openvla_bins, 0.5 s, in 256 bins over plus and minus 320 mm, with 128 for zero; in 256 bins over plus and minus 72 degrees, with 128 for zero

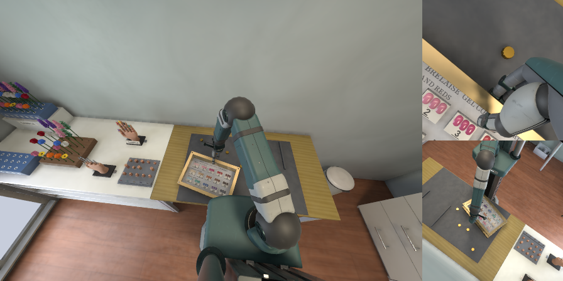R 19 146 970, -23 91 34, 31 -26 91, 9, tips 15 38 125, 21 63 126, 4 61 125. Base. Camera 967, 0 -56 -83

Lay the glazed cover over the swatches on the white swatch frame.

128 128 129 128 128 129 0 128 129 127 128 127 128 128 128 128 128 128 128
